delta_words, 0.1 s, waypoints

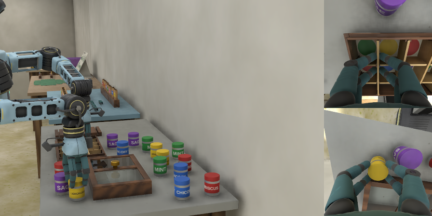R -259 441 1177, 0 100 0, -44 0 90, 32, tips 19 -24 131, 19 24 131, -19 24 131, -19 -24 131. L -332 462 1682, -1 100 -1, 26 -1 -97, 1, tips 19 8 130, 19 -9 130, -19 -8 131, -19 9 131. Base. Camera 502, 0 19 98, 100 1 0

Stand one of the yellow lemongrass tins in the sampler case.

R down 1 tipaway 0 close 17t500502500i500496500m500496500r500505500 L up 8 tipaway 0 open 15t500511500i500488500m500489500r500511500
